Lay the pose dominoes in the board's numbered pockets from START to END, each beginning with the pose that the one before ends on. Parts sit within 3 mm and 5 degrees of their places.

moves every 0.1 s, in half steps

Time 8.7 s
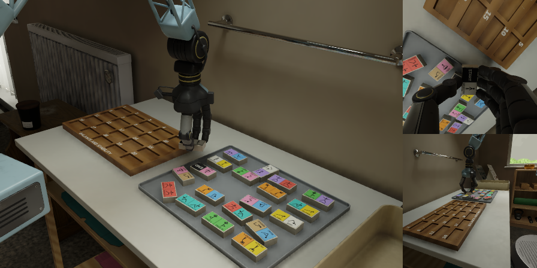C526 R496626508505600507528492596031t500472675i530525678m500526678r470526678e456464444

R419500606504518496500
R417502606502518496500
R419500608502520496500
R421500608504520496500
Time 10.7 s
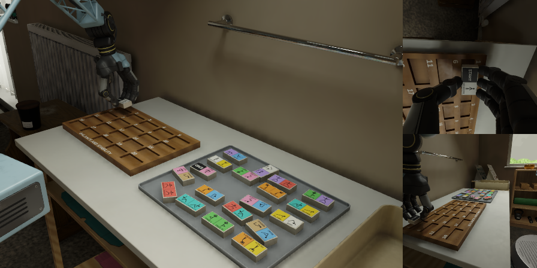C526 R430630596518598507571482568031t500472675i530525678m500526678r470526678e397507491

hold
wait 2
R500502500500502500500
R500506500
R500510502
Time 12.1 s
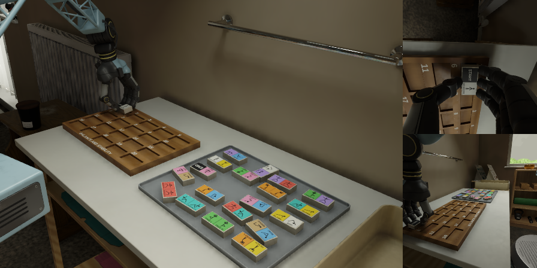C526 R430636597518598508572481567031t500472675i530525678m500526678r470526678e397511493

R494502502500500502500
R498502502498500510500
R506504500495500518500
R508506500495500520500
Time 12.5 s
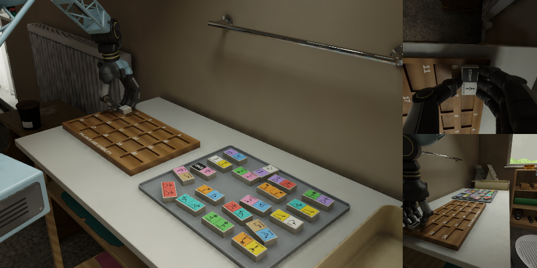C526 R430636597512599506573487567031t500472675i530525678m500526678r470526678e402512493

R506504500495500518500
hold
hold
hold
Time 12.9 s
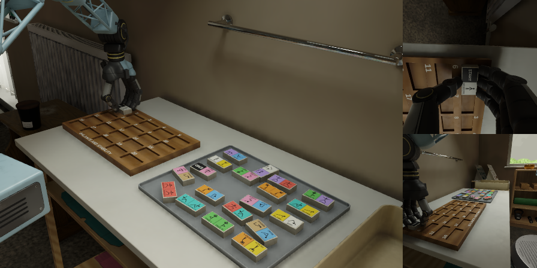C526 R430637597504600504574494567031t500472675i530525678m500526678r470526678e407514494

hold
R502500500t500511497i500493498m500494498r500493498
Rt500503500i500498500m500499500r500498500
R500498500t500499500i500501500m500501500r500501500
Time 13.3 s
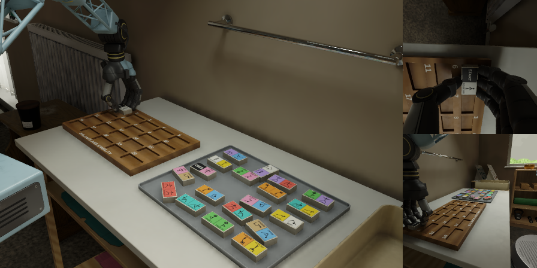C526 R430637597504600504574494567032t500471675i530526678m500526678r470526678e407515494

hold
Rt500500499i500501500m500501500r500501500
Rt500500499i500501500m500501500r500501500
Rt500499500i500502500m500502500r500502500
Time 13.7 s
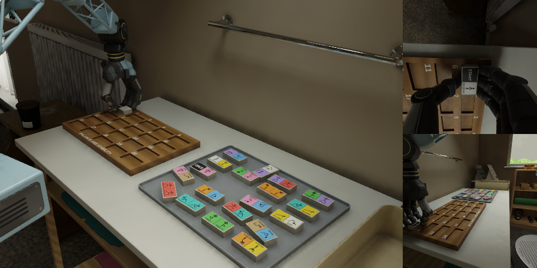C526 R430637597504600504574494567035t500469675i530527678m500528678r470528678e407514494

Rt500499500
R502496500
R500488500i500502500m500501500r500502500
R502478498m500501500
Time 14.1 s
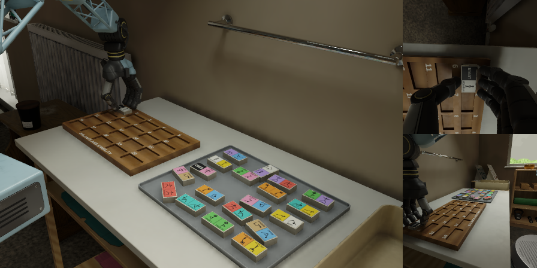C526 R430635597504600504574494567037t500469675i530529678m500529678r470530678e407514494

R506474492t500499501m500501500
R517476481m500501500
R536480460t500499501
R557484439
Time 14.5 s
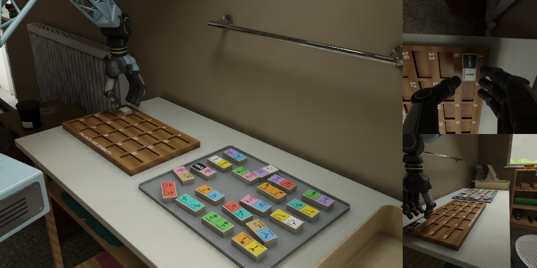C526 R436631591505600504574494567039t500468676i530530678m500530678r470531678e409507491

R574488422
R580494414
R585496410498502500500
R585498408
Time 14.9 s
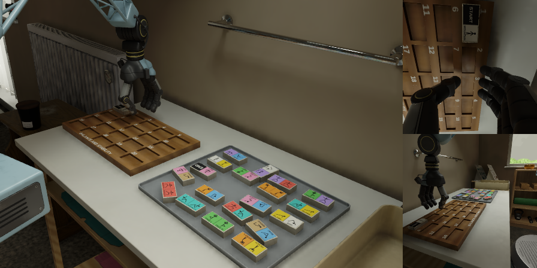C526 R453629573505600504574494567039t500468676i530530678m500530678r470531678e418493483

R583498410498502502500
R583498410
R585500410
R585500410
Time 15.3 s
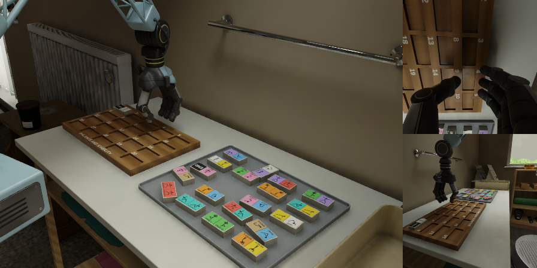C526 R471629553504600503575495566039t500468676i530530678m500530678r470531678e429484475

R585500410
R585500410500502500500
R585500410
R585500410
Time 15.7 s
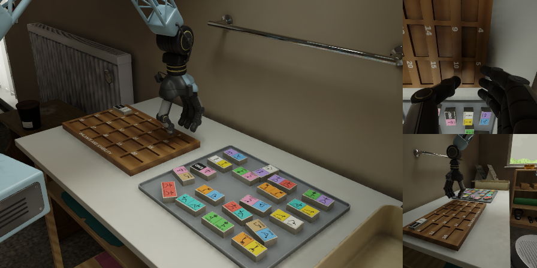C526 R490630534504600504575494566039t500468676i530530678m500530678r470531678e440477466

R585504410
R582508412498502500500
R582514412
R580518414
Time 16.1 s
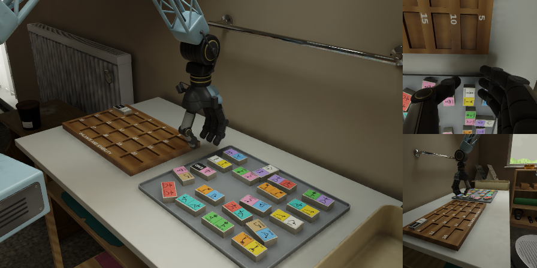C526 R508632514504600503576495565039t500468676i530530678m500530678r470531678e452475458

R572518425
R555516441
R534514462
R519510479
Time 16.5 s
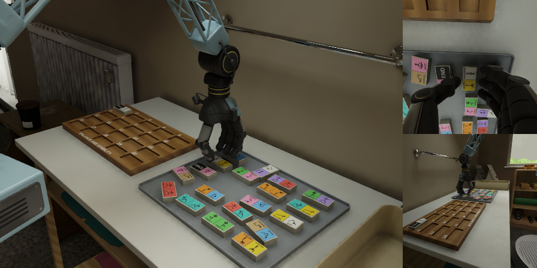C526 R518635503504600503576495565039t500468676i530530678m500530678r470531678e462476452

R508506492
R504502498
hold
R500500500500502502500
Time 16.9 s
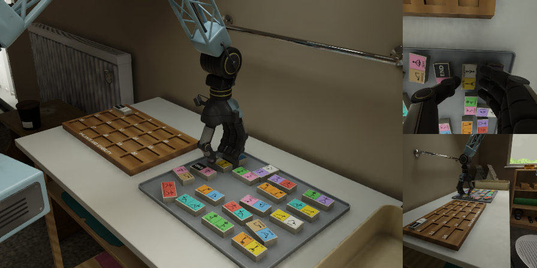C526 R519636502504600503576495565039t500468676i530530678m500530678r470531678e463476452

hold
R500500500500500500500
R500502500
R498510498500502500500
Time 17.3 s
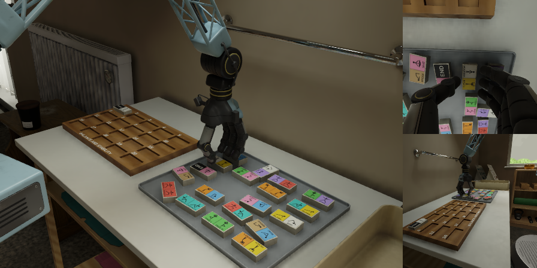C526 R519636502504600503576496565039t500468676i530530678m500530678r470531678e463476452

R498518498
R498522498498502500500
R498518500
R500512500
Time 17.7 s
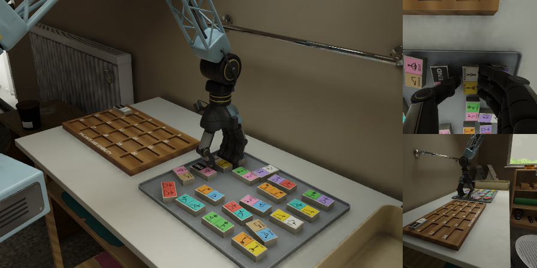C526 R518640502503600502577496564039t500468676i530530678m500530678r470531678e464479454

R500506500
hold
hold
hold
Rt500501500i500499500m500499500r500499500
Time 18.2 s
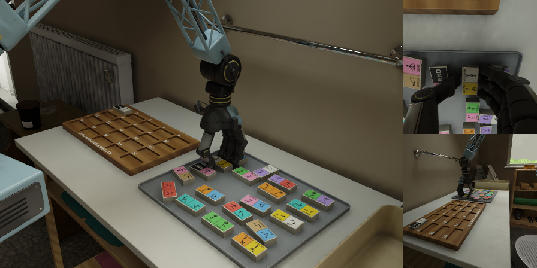C526 R518641502503600502577496564039t500468676i530530678m500530678r470531678e464480454

Rt500505500i500495500m500496500r500495500
Ri500494500m500495500r500494500
Rt500501500i500499500m500499500r500499500
R500498500t500507498i500497499m500497499r500497499
Rt500514495i500494498m500494498r500494498
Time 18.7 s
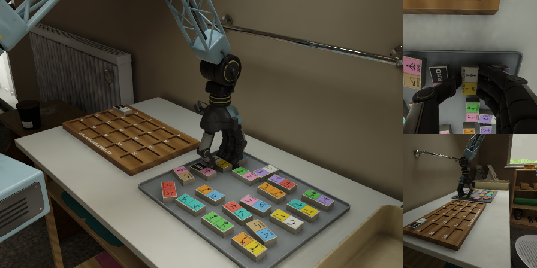C526 R518641502503600502577496564034t500470676i530527678m500527678r470527678e464480454

Rt500518494i500491497m500491497r500491497
R500486500t500516494
R500468500t500516495i500490497m500491498r500490497
R496458504
